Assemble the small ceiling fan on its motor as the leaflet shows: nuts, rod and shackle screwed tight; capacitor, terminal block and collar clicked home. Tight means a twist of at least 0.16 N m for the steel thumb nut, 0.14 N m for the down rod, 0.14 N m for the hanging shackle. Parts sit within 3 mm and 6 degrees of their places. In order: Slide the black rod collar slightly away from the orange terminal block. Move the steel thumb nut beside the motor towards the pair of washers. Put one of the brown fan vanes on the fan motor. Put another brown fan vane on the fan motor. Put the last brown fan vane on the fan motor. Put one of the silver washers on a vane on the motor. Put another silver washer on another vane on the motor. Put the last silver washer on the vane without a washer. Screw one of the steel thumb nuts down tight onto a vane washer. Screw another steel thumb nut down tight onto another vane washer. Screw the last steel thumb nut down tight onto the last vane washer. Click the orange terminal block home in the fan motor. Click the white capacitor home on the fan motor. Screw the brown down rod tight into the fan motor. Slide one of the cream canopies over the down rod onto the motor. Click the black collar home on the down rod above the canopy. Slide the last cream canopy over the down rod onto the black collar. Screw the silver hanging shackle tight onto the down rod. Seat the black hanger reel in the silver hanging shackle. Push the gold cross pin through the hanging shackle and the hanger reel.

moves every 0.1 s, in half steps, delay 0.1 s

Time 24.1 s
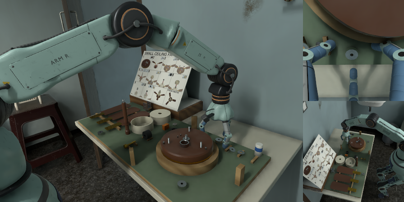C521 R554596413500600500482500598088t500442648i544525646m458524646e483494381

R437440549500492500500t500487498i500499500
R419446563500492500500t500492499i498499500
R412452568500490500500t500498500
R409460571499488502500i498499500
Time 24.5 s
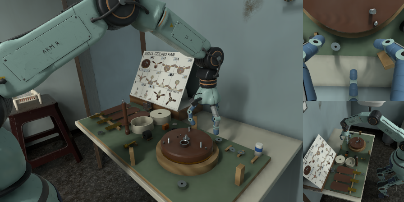C521 R540585423500600501476500597096t500431646i544525646m458524646e472480386

R409468571499488502500
R405476573499488502500
R404486574500488500500
R404498574502486501500
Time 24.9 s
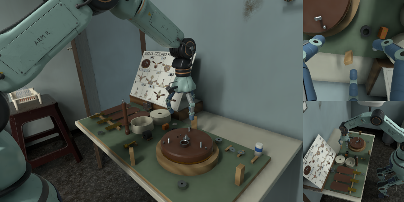C521 R520579439501600500468500595094t500433647i543524646m458524646e460472392

R406506576500486503500
R404510574499486502500
R404510574500486500500
R404510574502486501500
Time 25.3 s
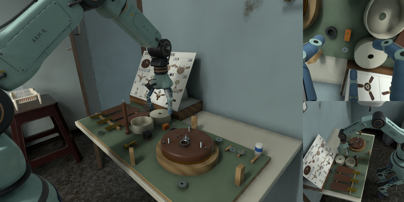C521 R499580455500600499458501591094t500433647i543524646m458524646e451471400

R404512574502486501500
R404514574502486501500
R404514574502486501500
R404512574500486500500
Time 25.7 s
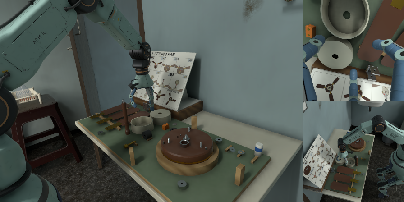C521 R478583471500600500449500586094t500433647i543524646m458524646e442474408

R404510574500486500500
R405510573502486501500
R404512574502488501500
R406512576502490501500
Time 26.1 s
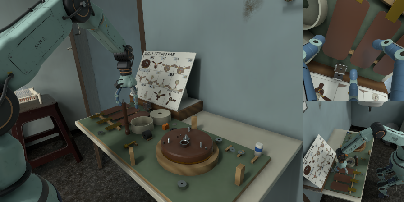C521 R454586489500600500439500579094t500433647i543524646m458524646e433480417

R407512574502490501500
R412512568500490500500
R421510560500492500500
R437508549502494501500
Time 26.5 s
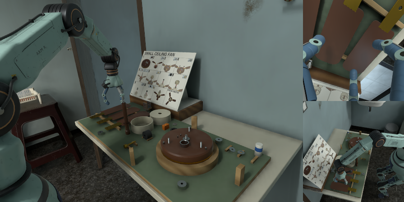C521 R437588502500600499434501575094t500433647i543524646m458524646e424491425

R456506536502496501500
R477504520
hold
hold
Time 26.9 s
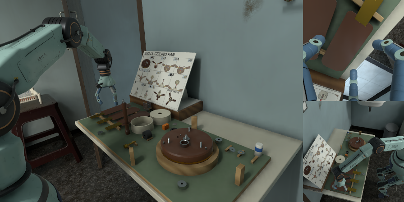C521 R429589509500600500433500574094t500433647i543524646m458524646e421496428

hold
R496518502
R495536503
R495542503
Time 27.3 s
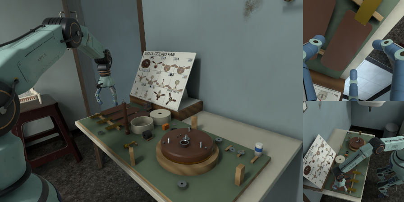C521 R428593509500600500433500574094t500433647i543524646m458524646e420498429

R499536502
R500530500
R500526500
R500524500
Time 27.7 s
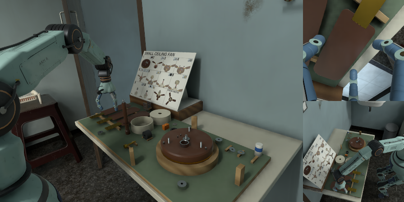C521 R428599509500600500433500574094t500433647i543524646m458524646e420502430

R500518500
R500510500
hold
Rt500498501m500500501
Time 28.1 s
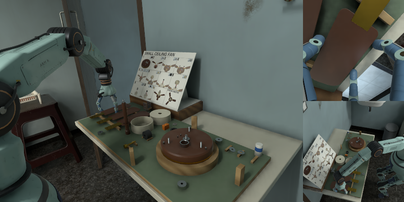C521 R428602510500600500433500574094t500433647i543524646m458524646e420503431

Rt500497500
Rt500511500i495498500m504497500
R500500500t500520499
Rt500515500i495498500m504498500
Rt500501500i496497500m504497500
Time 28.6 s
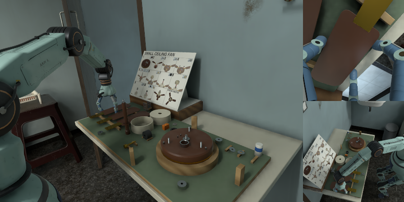C521 R428602510500600500433500574086t500440647i539525646m459524646e420503431

hold
Rm504497500
R500500500i497496500
hold
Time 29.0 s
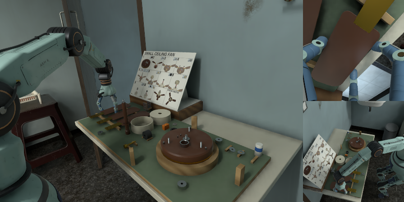C521 R428602510500600500433500574086t500438647i537523646m459524647e420503431

Rm504497500
Rt500508500
Rt500511500i495495499m506496499
Rt500510500
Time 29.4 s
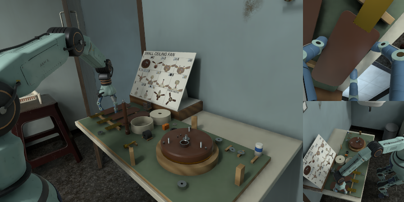C521 R428602510500600500433500574083t500440646i536523647m461524646e420503431

Ri495495499
hold
hold
R501480498
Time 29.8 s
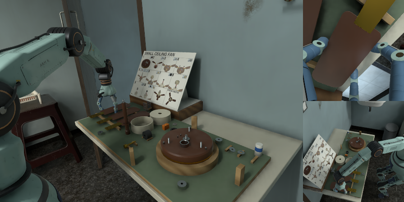C521 R428602510500600500433500574080t500440646i534523646m463524646e420503431

R503460497
R511444486
R524440470500502500500
R539436455
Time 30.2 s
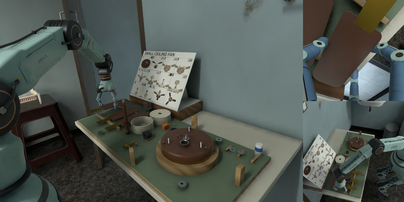C521 R432590505500600501433499574079t500441646i533522646m463524646e422494427

R551434443499504502500
R558432434497504500500
R562432429498504499500
R563432428498506499500
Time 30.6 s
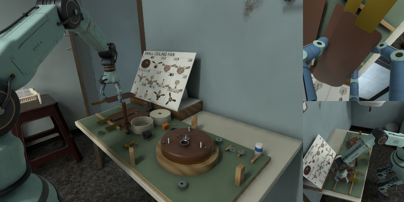C521 R443577493500600501435499576079t500441646i533522646m464524646e427476416

R562432426497506500500
R565436426497506500500
R566444425500506500500
R570456420500506500500
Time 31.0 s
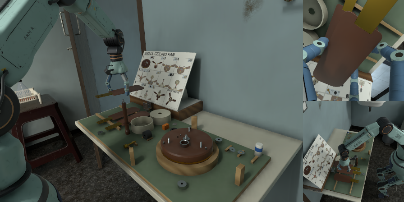C521 R457564477500600501439499579078t500441646i533522646m464524646e432463402

R573466415497506500500
R575480414497506500500
R576490412498506499500
R575496414498506499500
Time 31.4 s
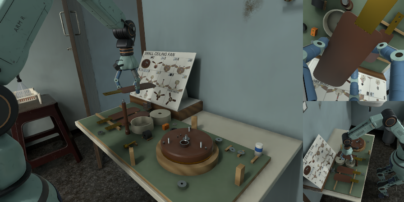C521 R473559458499600501442499582078t500441646i533522646m464524646e436455391

R576498412498506499500
R575500414498506499500
R576500412497508500500
R575498414497508500500
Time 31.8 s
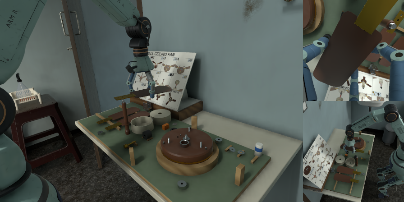C521 R491559437499600500447499585078t500441646i533522646m464524646e440452383

R576498412498506499500
R576500412498506499500
R575500414498506499500
R576500412498506499500
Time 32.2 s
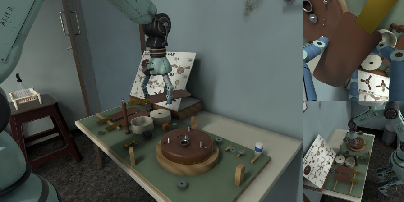C521 R506559420499600500451499587078t500441646i533522646m464524646e446452376

R575502414498506499500
R576508412498508499500
R575516414500508500500
R574524418500506500500
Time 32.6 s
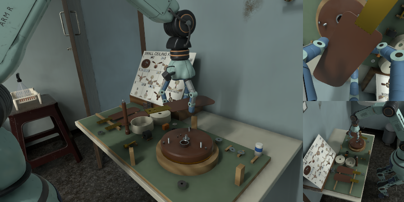C521 R522561401499600501455499589078t500441646i533522646m464524646e454454371

R572532417498504499500
R572540417500504497500
R570544420500506497500
R566544425498506499500
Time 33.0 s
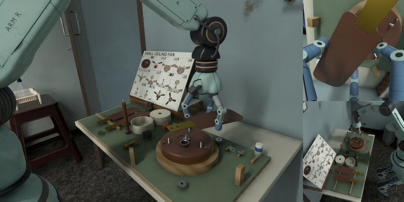C521 R540570381499600501459499591078t500441646i533522646m464524646e466462366

R565544426498504499500
R556540434498504499500
R548534444
R539526455500502497500
